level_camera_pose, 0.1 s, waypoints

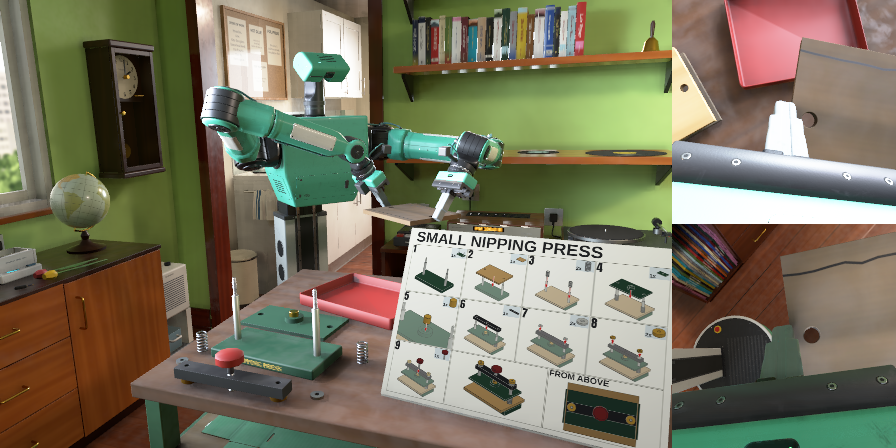R 141 282 1596, 48 82 30, 49 3 -87, 0. L 259 278 1384, -49 82 -30, -49 3 87, 0. Base. Camera 483, -1 21 98, 100 3 0
R535571649548582530549503413000 L565570596451582470451503587000 B500500500

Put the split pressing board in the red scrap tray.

R537570646551582526546499411000 L563570598450582474453500588000 B555570471
